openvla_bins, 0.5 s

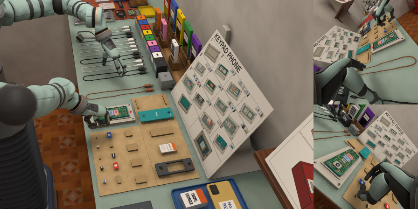R -188 72 1222, 1 73 68, 98 -14 15, 6, tips 15 26 91, 15 52 92, 6 37 62. L -168 -136 1415, -3 74 67, -75 -46 47, 81, tips 13 10 103, 18 -89 104, 3 -90 105. Base. Camera 922, 4 -74 -67

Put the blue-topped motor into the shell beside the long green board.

144 190 61 127 126 124 19 128 128 128 128 128 128 128 128 128 128 128 128 128 128 128 255 128 128 128 128 128 128 128 128 128 128 128 128
